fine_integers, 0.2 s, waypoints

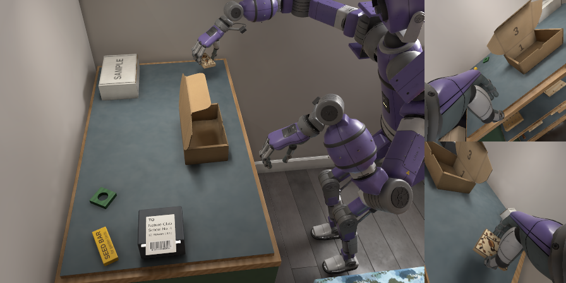R 639 -394 977, 18 -7 -98, 86 49 12, 52, tips 16 12 124, 21 79 125, 4 79 125, -13 78 121. L 495 240 1013, 4 1 -100, -100 8 -4, 35, tips 15 -22 125, 21 -71 125, 4 -72 125, -13 -72 121. Base. Camera 772 963 1796, -9 -72 -69, -99 12 0
63950,-39352,97732,14916,25448,494,5164,1597,1212,12442,2082,7886,12521,372,7866,12525,-1259,7814,12139,49532,23955,101270,-21112,22769,-262,3456,1510,-2195,12473,2075,-7134,12545,432,-7168,12547,-1289,-7220,12137,0,0,0

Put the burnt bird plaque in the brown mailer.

64273,-35451,99745,15320,24800,917,3666,1595,3351,12126,2068,6686,12332,393,7172,12403,-1236,7511,12095,49560,23965,101267,-21111,22767,-262,3469,1525,-2202,12475,2076,-7098,12579,435,-7172,12544,-1290,-7234,12140,1,9,3
